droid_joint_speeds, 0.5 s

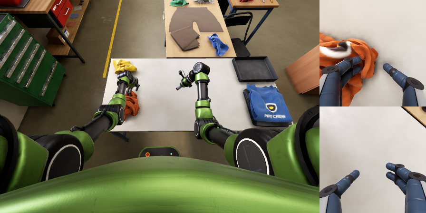R joints 4 17 84 35 -106 46, 613 -182 155, 39 8 -92, 61 -77 19, 60, tips 0 -39 145, 12 38 146, -12 38 146. L joints 0 29 46 23 -55 127, 635 210 27, -14 14 -98, 72 -66 -20, 48, tips 0 32 145, 12 -33 146, -12 -33 147. Torso joints 758. Base. Head -1 66. Camera 93 -2 940, 40 -1 -92, -2 -100 0

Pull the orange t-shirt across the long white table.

[0.00, 0.00, 0.00, 0.00, 0.00, 0.00, 0.52, 0.000, 0.000, 0.000, 0.000, 0.000, 0.000, 0.000, 0.000, 0.000, 0.00, 0.00, 0.00, 0.00, 0.00, 0.00, 0.75, 0.000, -0.017, 0.000, 0.000, 0.012, 0.000, 0.000, 0.012, 0.000, 0.000, 0.000, 0.000, 0.000, 0.00, 0.00]
